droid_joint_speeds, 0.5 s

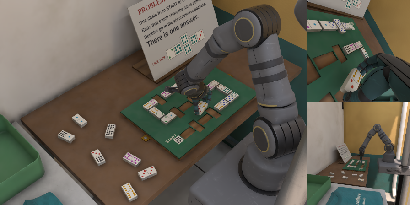R joints 24 30 20 126 -75 49 133, 392 -133 67, -11 -3 -99, 21 -98 1, 49, tips 12 7 105, 18 69 105, 3 69 105. Torso joints 586. Base. Camera -162 646 1017, 51 -50 -70, -70 -71 0

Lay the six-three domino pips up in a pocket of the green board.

[0.00, 0.18, 0.00, -0.06, 0.05, 0.10, 0.24, 0.58, 0.001, -0.006, 0.002, -0.001, 0.006, 0.000, 0.000, 0.002, 0.000, -0.001, 0.000, 0.000, 0.000]
